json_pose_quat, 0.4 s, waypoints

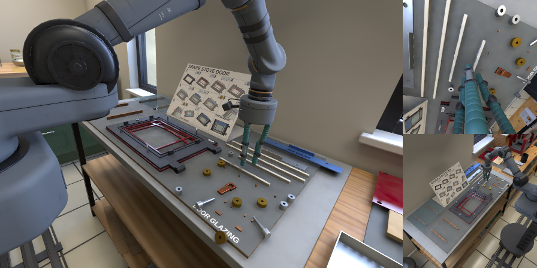R 624 -87 57, 1 0 -100, -50 -87 0, 30. Base. Camera 125 -335 385, 67 61 -43, 70 -72 7
{"arm": {"position": [0.624, -0.087, 0.057], "rotation": [0.000, -0.966, 0.259, -0.003], "gripper": 0.030}, "base": [0.000, 0.000, 0.000]}

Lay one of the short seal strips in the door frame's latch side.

{"arm": {"position": [0.616, -0.070, 0.057], "rotation": [-0.001, -0.966, 0.259, -0.003]}}
